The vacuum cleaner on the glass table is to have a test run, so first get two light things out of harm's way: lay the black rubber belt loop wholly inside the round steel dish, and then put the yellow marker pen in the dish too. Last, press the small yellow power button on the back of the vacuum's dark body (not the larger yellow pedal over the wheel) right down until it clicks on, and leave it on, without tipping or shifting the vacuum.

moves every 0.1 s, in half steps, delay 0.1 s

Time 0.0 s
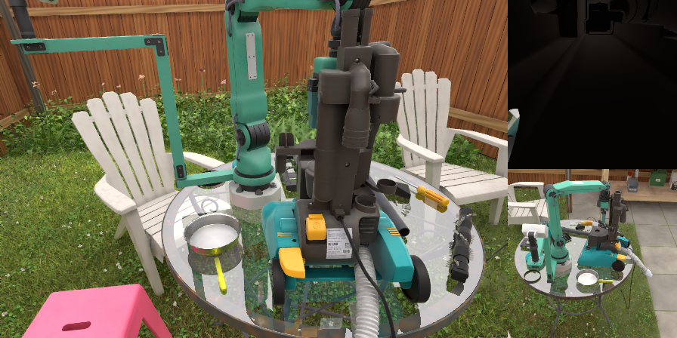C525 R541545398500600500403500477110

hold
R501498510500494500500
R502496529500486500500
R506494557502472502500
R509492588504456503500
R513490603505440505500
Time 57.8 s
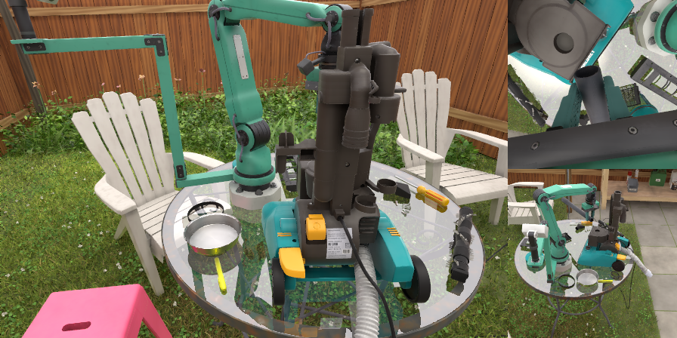C525 R543553422498600502425497566030

R639524516502462500500
R628536509502462500500
R615548501502462500500
R604558493502464500500
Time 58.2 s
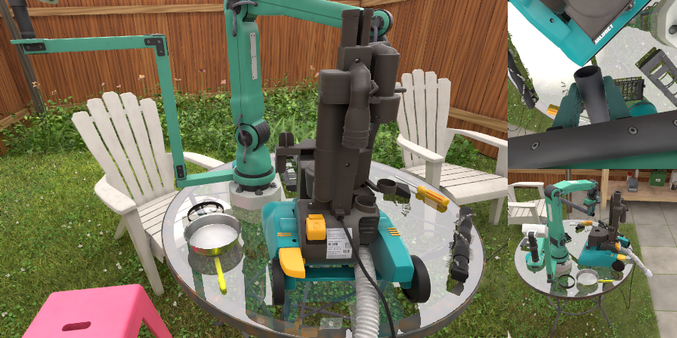C525 R564556424496600502414495550030

R591566485502464500500
R582574478502466500500
R569580472504466503500
R561586469504468503500
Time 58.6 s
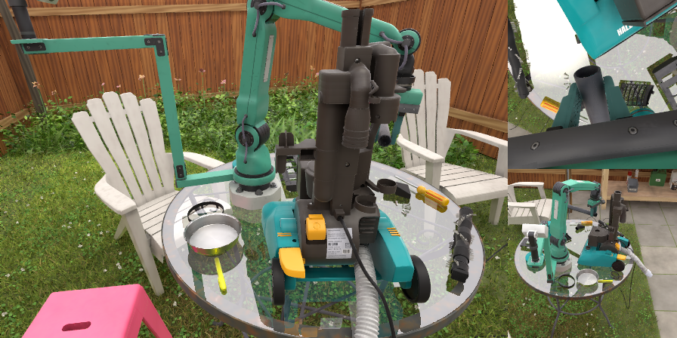C525 R578567422495600503406494533030

R554588465504468503500
R550590465504468501500
R546586464504470501500
R539578467504474501500
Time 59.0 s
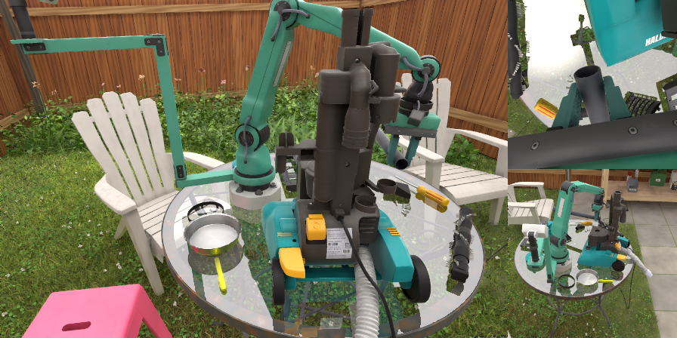C525 R587580417493600504402492516030

R532564472504478501500
R525550479502484500500
R516534486502488500500
R509518491
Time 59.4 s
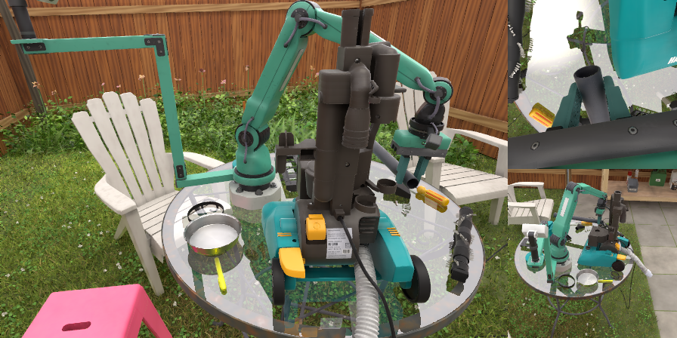C525 R592590413492600504400492504030

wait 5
R498500498
hold
hold
R499518496502500500500
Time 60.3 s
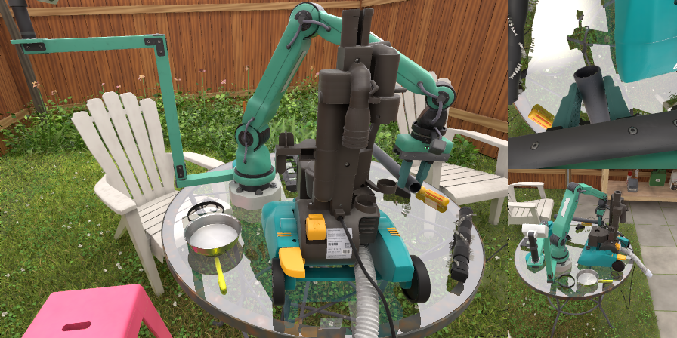C525 R593592413492600504400492502030

R499538494
R499564492
R499580490
R499590490
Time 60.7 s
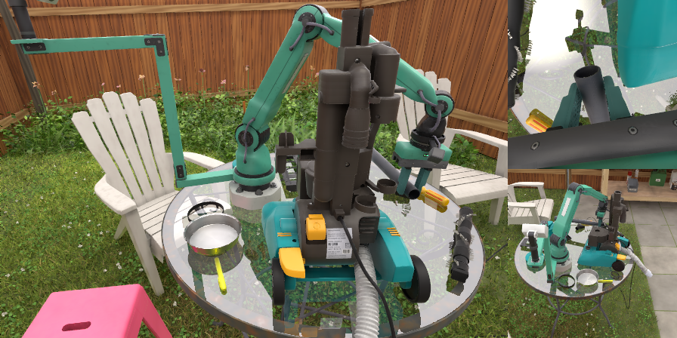C525 R593598412491600504400491502030

R499592490
R499584492
R499574492
R497558493
